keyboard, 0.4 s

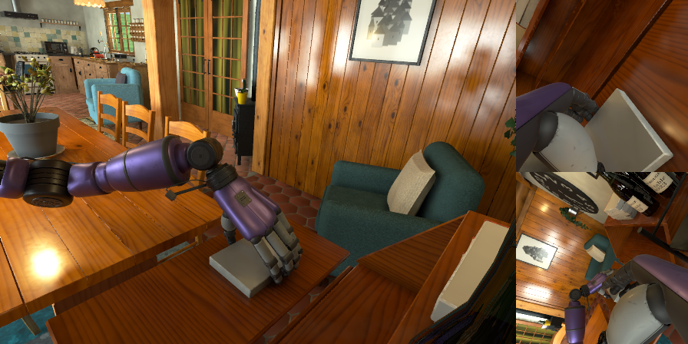R -332 177 162, -22 -2 97, 92 33 22, 168, tips 26 -18 216, 37 182 218, 7 183 219, -22 184 213, -49 181 180. L 22 568 700, 19 95 24, -72 -3 69, 168, tips 27 19 214, 37 -185 215, 7 -185 214, -22 -194 207, -49 -191 173. Camera 1329, 2 39 92, 100 -6 0

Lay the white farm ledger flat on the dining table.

L> x17 thumb 3 -24 6 index 4 14 3 middle -3 10 2
